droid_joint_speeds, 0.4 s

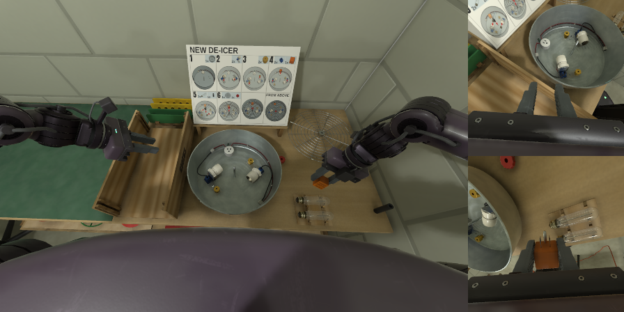R joints 96 80 -109 121 -70 11 -31, 353 -270 162, -8 31 -95, -33 -90 -27, 33. L joints 115 99 -117 128 -55 16 -117, 411 258 251, 32 -56 -76, -87 -50 0, 28. Torso joints 850. Base. Camera 122 2 685, 51 2 -86, 3 -100 0

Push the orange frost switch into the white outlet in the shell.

[-0.06, -0.53, -0.03, -0.11, 0.48, 0.23, 1.32, 1.00, -0.02, -0.27, -0.08, 0.10, 0.21, -0.06, 0.16, 0.65, 0.002, 0.000, 0.000, 0.000]
